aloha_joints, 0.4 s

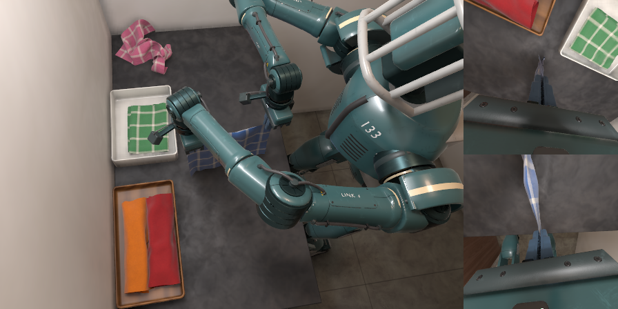R joints 95 36 -86 137 96 -92 91, 281 -97 189, 4 0 -100, 18 -98 1, 3. L joints 105 -3 -108 63 -66 82 71, 503 -55 188, -3 0 -100, 18 -98 -1, 2. Torso joints 325. Camera 511 372 1063, -12 -40 -91, -99 15 6
[1.841, -0.044, -1.891, 1.098, -1.147, 1.427, 1.238, 0.02, 1.661, 0.628, -1.501, 2.387, 1.673, -1.609, 1.581, 0.02, 0.325]

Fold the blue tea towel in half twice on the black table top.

[1.874, 0.013, -1.907, 1.182, -1.132, 1.422, 1.407, 0.00, 1.653, 0.714, -1.468, 2.410, 1.694, -1.608, 1.368, 0.04, 0.325]
